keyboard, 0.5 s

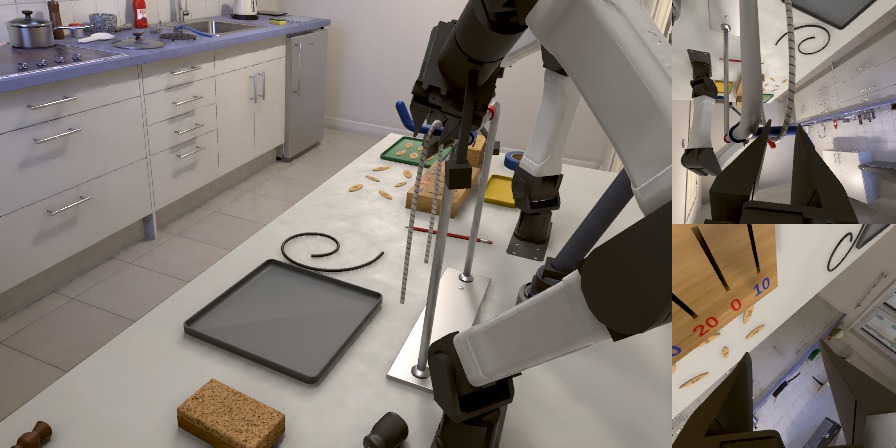R 223 387 1187, -80 55 -24, -18 -60 -78, 75. L 121 189 640, -8 63 78, -96 -24 10, 28. Camera 506, 2 44 90, 100 -5 0

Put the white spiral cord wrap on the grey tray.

L> f3 w3 k1 l1 x15
